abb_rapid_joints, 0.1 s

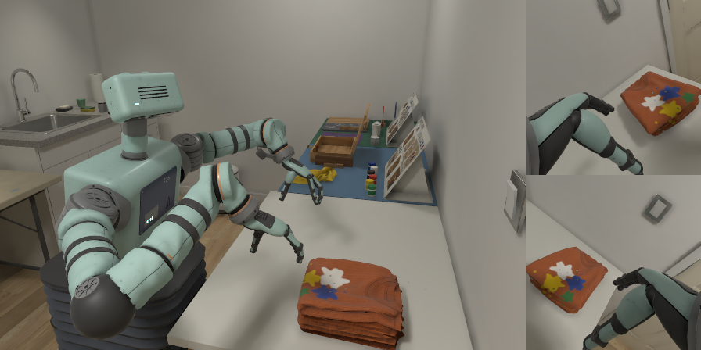R joints 73 68 -35 128 103 -107 110, 480 -154 241, 0 23 -97, 100 0 0, 81, tips 13 -11 103, 18 89 104, 3 90 106. L joints 85 68 -49 128 101 -101 114, 478 123 242, 0 -22 -98, -100 0 0, 81, tips 13 10 103, 17 -86 105, 3 -90 105. Torso joints 196. Base. Camera 662 -855 690, -26 90 -35, 96 27 -3
T_ROB_R: MoveAbsJ [73.2,67.7,-35.1,128.0,102.6,-107.3,110.0], vmax, fine, tool0;
T_ROB_R: g_MoveTo 80.6;
T_ROB_R: Set_thumb [13.3,-10.8,103.1];
T_ROB_R: Set_index [17.9,89.1,104.2];
T_ROB_R: Set_middle [3.5,89.8,105.7];
T_ROB_L: MoveAbsJ [85.3,68.1,-49.2,127.9,100.5,-100.8,114.0], vmax, fine, tool0;
T_ROB_L: g_MoveTo 80.6;
T_ROB_L: Set_thumb [12.5,10.4,103.3];
T_ROB_L: Set_index [17.4,-85.8,105.3];
T_ROB_L: Set_middle [3.1,-89.8,104.8];
Set_torso [195.8];
Set_base [0.0,0.0,0.0];

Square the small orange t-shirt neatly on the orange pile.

Stop;
